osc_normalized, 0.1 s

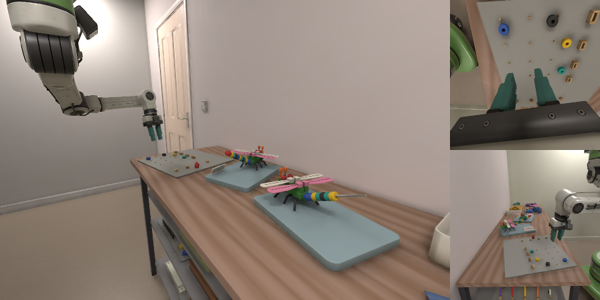R 778 218 134, 1 -24 -97, 100 3 0, 33. Base. Camera 145 -771 325, 76 61 -23, 62 -78 -1

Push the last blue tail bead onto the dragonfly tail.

[-0.049, 0.072, -0.091, -0.100, 0.006, -0.001, 0.29, 0.000, 0.000, 0.000]
